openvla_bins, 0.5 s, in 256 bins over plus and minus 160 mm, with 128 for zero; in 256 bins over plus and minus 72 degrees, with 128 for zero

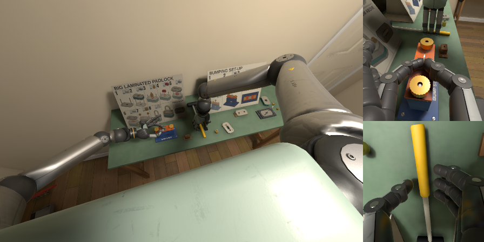R 134 34 821, 8 52 85, -97 23 -5, 31, tips 0 -25 145, 23 23 146, 0 24 147, -23 24 146. L -119 45 730, 90 -13 42, 34 82 -46, 0, tips 0 8 144, 23 -78 145, 0 -6 146, -23 -84 143. Base. Head -16 58. Camera 1599, 0 -52 -85

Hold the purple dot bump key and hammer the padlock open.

129 132 132 132 119 130 55 128 127 128 128 128 128 128 129 128 128 128 128 128 128 128 128 128 128 0 128 128 128 128 128 128 128 128 128 128 128 128 128 128 128 128 128
